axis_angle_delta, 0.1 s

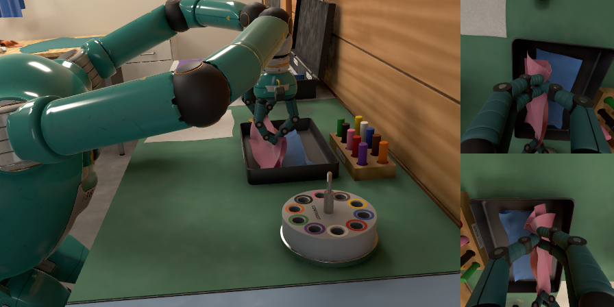R 573 -80 89, 0 1 -100, -100 4 0, 0, tips 0 -5 143, 12 7 145, -12 7 145. L 568 96 87, 1 0 -100, 100 -3 1, 0, tips 0 13 142, 12 2 141, -12 4 144. Base. Camera 396 -927 433, 8 91 -40, 99 -12 -7

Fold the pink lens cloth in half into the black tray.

right position: 1.1 0.0 -0.4; rotation: -0.02 0.00 1.00 2.5; thumb: 0.0 2.2 -1.4; index: 0.0 -1.8 -0.9; middle: 0.0 -1.8 -1.0
left position: 0.9 0.0 -0.4; rotation: -0.20 -0.04 0.98 2.5; thumb: 0.0 -2.1 -1.1; index: 0.0 0.9 -0.5; middle: 0.0 1.8 -1.1
base: 0.0 0.0 0.0
